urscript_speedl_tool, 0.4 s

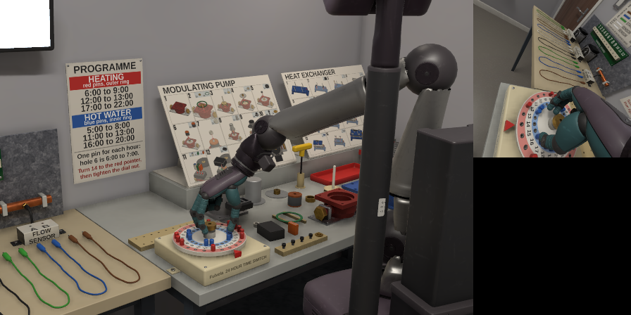R -35 498 1154, -1 100 1, -98 0 -18, 42, tips 16 19 124, 24 76 126, 6 76 125, -10 40 66, -21 39 60. Base. Camera 585, 0 28 96, 100 -1 0

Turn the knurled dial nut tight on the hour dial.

speedl(in_tool([-0.112, 0.036, 0.001, 0.00, 0.00, 0.00]), a=5)
rq_move(142)
set_thumb([0.000, 0.000, 0.000])
set_index([0.000, 0.000, 0.000])
set_middle([0.000, -0.004, -0.002])
set_ring([0.000, 0.000, 0.000])
set_little([0.000, 0.000, 0.000])
set_base([0.000, 0.001, 0.000])
